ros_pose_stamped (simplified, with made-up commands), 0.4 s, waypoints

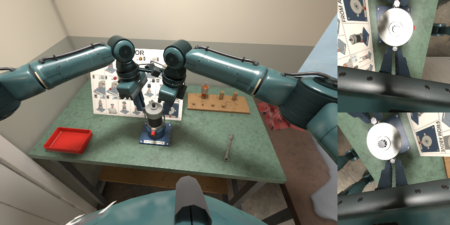R 505 56 1006, 3 15 -99, 98 -21 0, 9. L 511 153 1006, -3 -15 -99, -98 21 0, 9. Base. Head 6 46. Camera 109 9 1398, 69 7 -72, 11 -99 0
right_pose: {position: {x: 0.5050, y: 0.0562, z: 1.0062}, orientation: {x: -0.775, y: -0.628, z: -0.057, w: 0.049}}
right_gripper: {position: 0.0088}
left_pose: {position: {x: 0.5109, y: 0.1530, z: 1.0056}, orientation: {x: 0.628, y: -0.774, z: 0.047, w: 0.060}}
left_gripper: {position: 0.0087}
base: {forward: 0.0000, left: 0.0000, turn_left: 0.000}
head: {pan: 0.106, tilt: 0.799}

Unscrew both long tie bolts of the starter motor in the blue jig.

right_pose: {position: {x: 0.5121, y: 0.0575, z: 1.0063}, orientation: {x: -0.529, y: -0.845, z: -0.038, w: 0.070}}
right_gripper: {position: 0.0046}
left_pose: {position: {x: 0.5038, y: 0.1518, z: 1.0056}, orientation: {x: 0.845, y: -0.530, z: 0.065, w: 0.040}}
left_gripper: {position: 0.0052}
head: {pan: 0.105, tilt: 0.796}
